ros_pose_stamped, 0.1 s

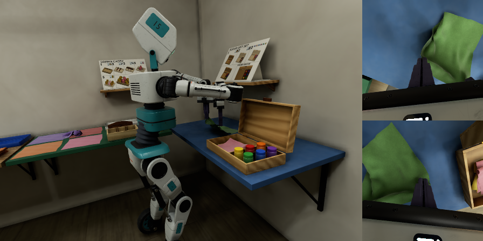R 451 -151 889, 0 0 -100, -65 -76 0, 1. L 473 24 906, 0 0 -100, 45 -89 0, 2. Base. Camera -408 -1080 1234, 49 84 -23, 85 -52 -8
right_pose: {position: {x: 0.4506, y: -0.1512, z: 0.8893}, orientation: {x: 0.938, y: -0.346, z: -0.002, w: 0.001}}
right_gripper: {position: 0.0015}
left_pose: {position: {x: 0.4733, y: 0.0244, z: 0.9059}, orientation: {x: -0.973, y: -0.232, z: 0.001, w: 0.000}}
left_gripper: {position: 0.0021}
base: {forward: 0.0000, left: 0.0000, turn_left: 0.000}

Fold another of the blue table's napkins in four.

right_pose: {position: {x: 0.4608, y: -0.1490, z: 0.9203}, orientation: {x: 0.933, y: -0.359, z: -0.002, w: 0.001}}
right_gripper: {position: 0.0000}
left_pose: {position: {x: 0.4862, y: 0.0259, z: 0.9329}, orientation: {x: -0.972, y: -0.237, z: 0.001, w: 0.000}}
left_gripper: {position: 0.0000}
